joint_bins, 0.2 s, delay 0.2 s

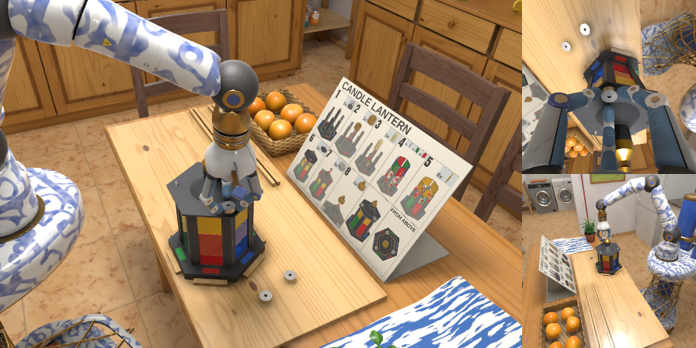R joints 83 28 33 95 -9 65 -159, 319 -379 211, 5 11 -99, -34 94 9, 28, tips 0 -22 146, 19 11 146, -19 10 146. Torso joints 499. Base. Camera -147 -806 763, 63 48 -61, 62 -78 3

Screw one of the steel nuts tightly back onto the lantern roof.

128 129 128 128 128 128 128 14 128 129 127 127 127 126 129 127 127 128 128 128 128
